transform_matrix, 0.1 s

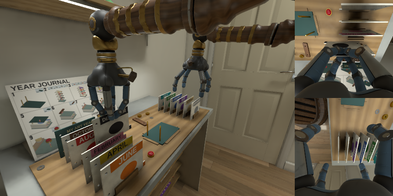R 509 -233 987, 6 4 -100, 75 -66 2, 178, tips 0 -99 179, 98 0 179, 0 98 179, -98 0 179. L 621 234 970, 0 0 -100, -71 70 0, 4, tips 0 11 179, 11 0 178, -1 -13 179, -13 -2 179. Base. Camera 249 504 1168, 59 -75 -30, -79 -61 -1
right matrix: 0.659 0.749 0.062 0.509 0.748 -0.662 0.038 -0.233 0.070 0.022 -0.997 0.987; gripper: 0.178; thumb: 0.000 -0.099 0.179; index: 0.098 0.000 0.179; middle: 0.000 0.098 0.179; ring: -0.098 0.000 0.179
left matrix: -0.704 -0.710 0.002 0.621 -0.710 0.704 -0.001 0.234 -0.001 -0.002 -1.000 0.970; gripper: 0.004; thumb: 0.000 0.011 0.179; index: 0.011 0.000 0.178; middle: -0.001 -0.013 0.179; ring: -0.013 -0.002 0.179
base: 0.000 0.000 0.000

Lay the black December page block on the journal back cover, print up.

right matrix: 0.546 0.818 0.180 0.512 0.813 -0.570 0.120 -0.208 0.201 0.081 -0.976 0.991
left matrix: -0.698 -0.716 -0.007 0.620 -0.716 0.698 -0.002 0.183 0.007 0.003 -1.000 0.989; gripper: 0.000; thumb: 0.000 -0.004 0.170; index: -0.008 0.000 0.166; middle: 0.000 0.008 0.166; ring: 0.009 0.001 0.166
